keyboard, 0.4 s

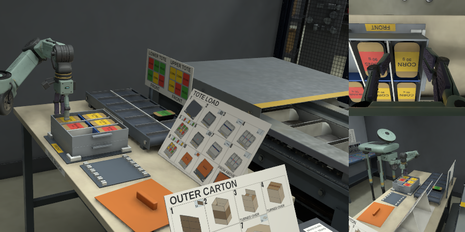R -397 610 1604, 0 100 0, -55 0 83, 68. Base. Camera 1549, 3 34 94, 100 -9 0

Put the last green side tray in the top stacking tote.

> d52 r15 w23 i1 q1 l2
